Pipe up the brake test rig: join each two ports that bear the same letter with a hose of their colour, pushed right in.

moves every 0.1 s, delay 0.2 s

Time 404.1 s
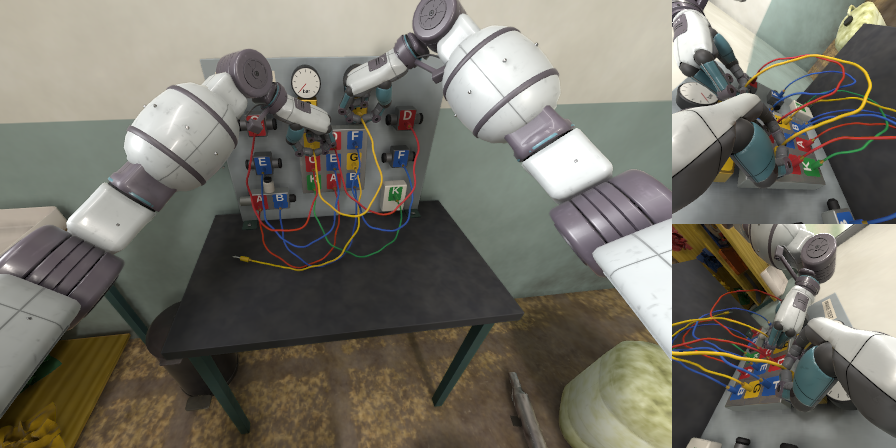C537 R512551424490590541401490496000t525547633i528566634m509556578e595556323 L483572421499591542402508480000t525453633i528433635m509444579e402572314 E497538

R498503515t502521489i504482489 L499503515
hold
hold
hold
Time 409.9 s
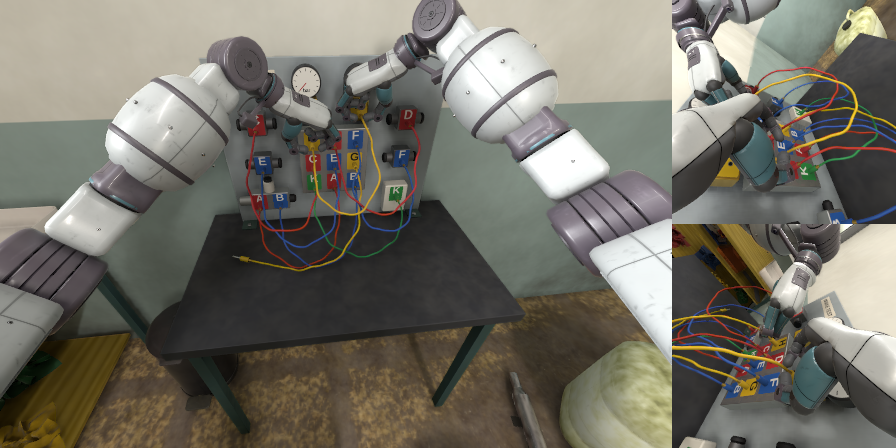C538 R512551425489590543401490496008t524538633i527579635m509555590e595556322 L484566406499591542402508479010t524463633i526420635m509445593e393573308 E498538

R502491488t500501500i500499500 L472515457498490499500
R501491487t500501500e510497497 L465520462498489499500
R501491483e513498495 L462524465497488499500
R503491478 L462523466497488499500
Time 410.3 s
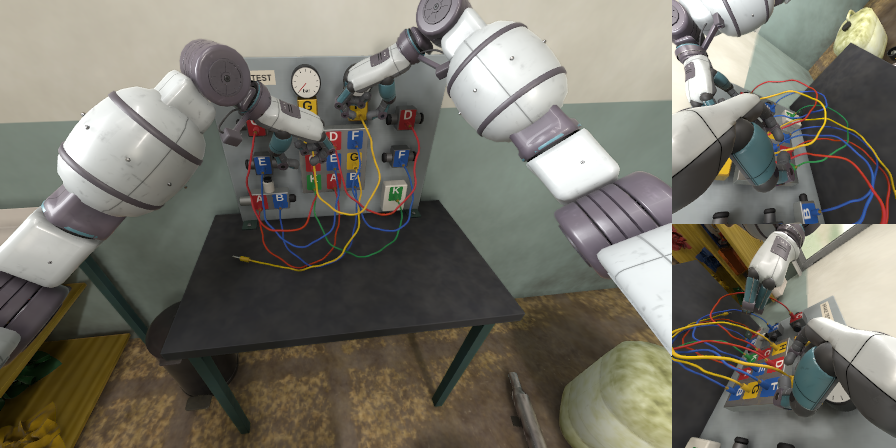C538 R513547420489590542401490496010t524536633i526580636m509554593e598556321 L476569387495591541405509469010t524463633i526420635m509445593e379580297 E498538

R504491474 L463523466498487499500
R504493471 L463523465498487499500
R504496470499500499500 L463522465498488499500
R503498469499501499500 L463523466498488499500e465500454
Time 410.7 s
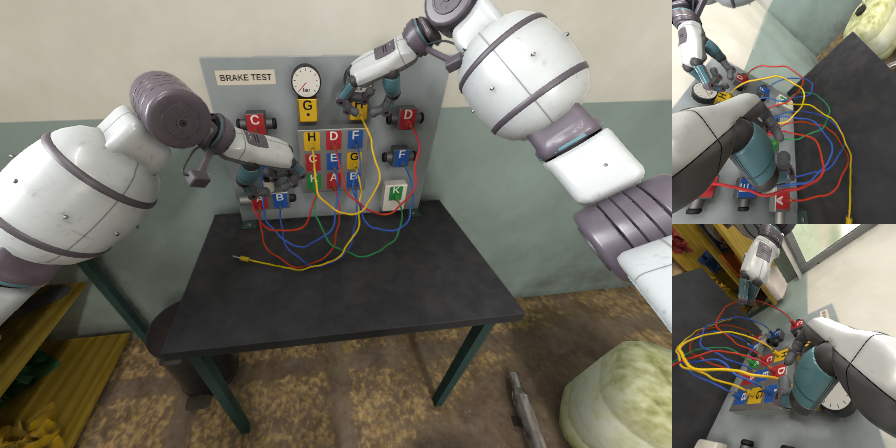C538 R514544411489590543401490496010t524537633i526580636m509554593e605557318 L461578373489592538412510453010t524463633i526420635m509445593e364584280 E497538

R503503470499504498500 L462524468498487499500
R502508470499506497500 L462526470497486500500
R502512472498507496500 L462531477497485499500
R502516474498508496500 L463536488497483499500
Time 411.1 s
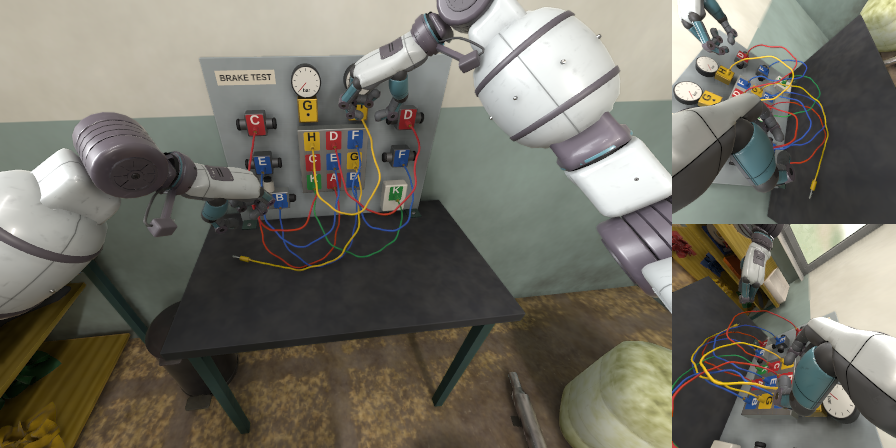C538 R515544398493590543400492500010t524537633i526580636m509554593e612560313 L445587359485593534422510438010t524463633i526420635m509445593e350584261 E497538

R502519477498509495500 L467541504497482499500
R501520478498509495500e512501492 L474542518498482499500
R501519479498509495500 L482541531498483500500
R501519478498510495500 L488539539498485500500
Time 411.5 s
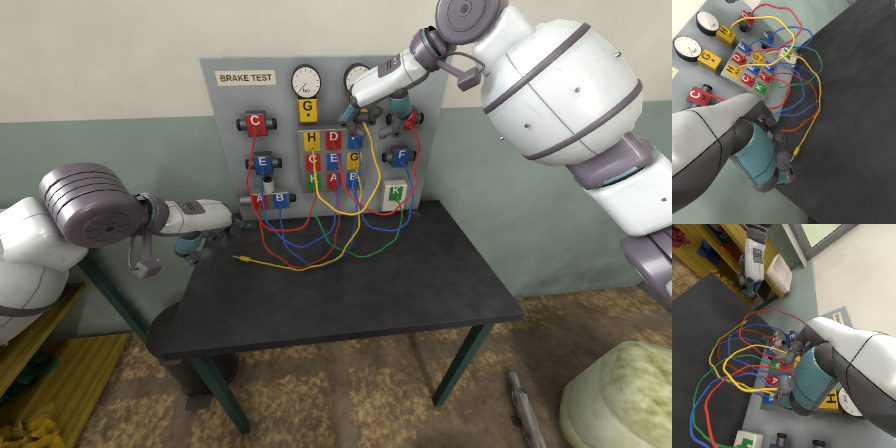C538 R517550388503591541401498512010t524537633i526580636m509554593e618561310 L431602356480594526439509421010t524463633i526420635m509445593e346587249 E497538

R502519479499509495500 L493536544499487500500
R501518481499508495500 L495534546499488500500
R501515483499507496500 L496532545499488500500
R501513485498507496500 L497529542500489500500
